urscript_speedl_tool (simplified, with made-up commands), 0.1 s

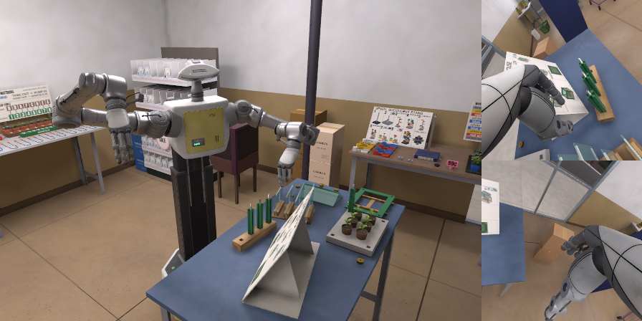R -385 369 1014, 0 100 0, 32 0 -95, 104, tips 9 -10 133, 25 112 135, 6 113 135, -11 113 131. L 179 616 1290, 1 100 0, 46 -1 89, 19, tips 15 -26 134, 17 -76 136, 7 -47 80, -11 -43 71. Base. Camera 851, -1 37 93, 100 2 0

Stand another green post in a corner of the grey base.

right: speedl(in_tool([0.000, 0.000, 0.000, 0.00, 0.00, 0.00]), a=5)
right: rq_move(0)
right: set_thumb([0.000, 0.000, 0.000])
right: set_index([0.000, 0.000, 0.000])
right: set_middle([0.000, 0.000, 0.000])
right: set_ring([0.000, 0.000, 0.000])
left: speedl(in_tool([0.132, -0.145, 0.065, -0.03, 0.05, 0.80]), a=5)
left: rq_move(208)
left: set_thumb([0.000, 0.000, 0.000])
left: set_index([0.000, 0.000, 0.000])
left: set_middle([0.000, 0.000, 0.000])
left: set_ring([0.000, 0.000, 0.000])
set_base([0.000, 0.000, 0.00])
